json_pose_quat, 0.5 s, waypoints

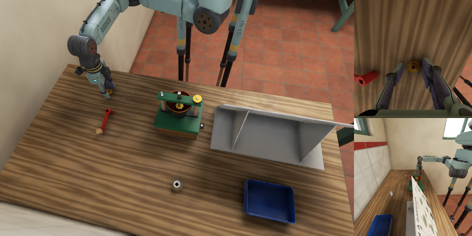R 491 -407 27, 0 0 -100, -99 -15 0, 45. Base. Camera 932 11 725, -45 -11 -89, -19 98 -2
{"arm": {"position": [0.491, -0.407, 0.027], "rotation": [0.000, 0.760, -0.650, 0.000], "gripper": 0.045}, "base": [0.000, 0.000, 0.000]}

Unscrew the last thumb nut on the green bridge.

{"arm": {"position": [0.497, -0.376, 0.097], "rotation": [0.001, 0.666, -0.746, 0.002]}}
